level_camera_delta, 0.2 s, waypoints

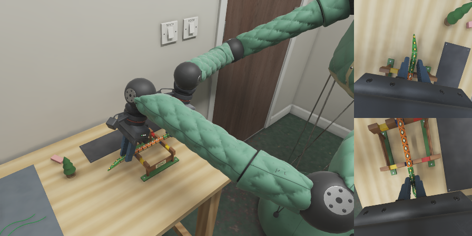R -15 525 628, -25 94 -21, -63 0 77, 13. L -153 525 515, -27 94 -21, -64 -1 77, 21. Camera 592, 1 59 80, 100 -1 0

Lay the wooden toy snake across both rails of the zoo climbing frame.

R500502500500500500521 L499501500500500500513
